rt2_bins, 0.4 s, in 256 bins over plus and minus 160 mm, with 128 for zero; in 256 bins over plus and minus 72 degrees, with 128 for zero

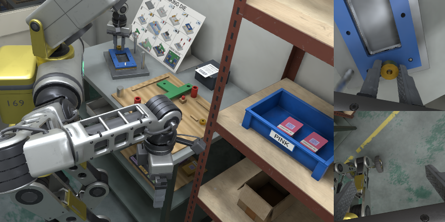R 276 -375 317, 0 0 -100, 0 -100 0, 110. L 262 654 65, 0 0 -100, -93 36 0, 26. Base. Camera 154 -895 985, 19 74 -65, 98 -16 10

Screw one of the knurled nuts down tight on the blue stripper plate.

0 128 128 128 128 128 128 0 128 128 128 128 128 86 254 128 128 128
